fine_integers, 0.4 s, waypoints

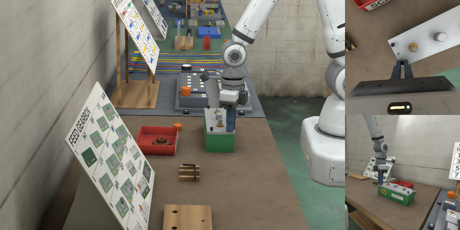R 393 34 82, -1 0 -100, -25 -97 1, 9. Base. Camera 408 1660 672, 9 -94 -33, -99 -10 1
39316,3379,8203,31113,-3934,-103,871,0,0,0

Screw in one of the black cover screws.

39544,3342,8180,25704,-18095,-10,0,-15,0,0
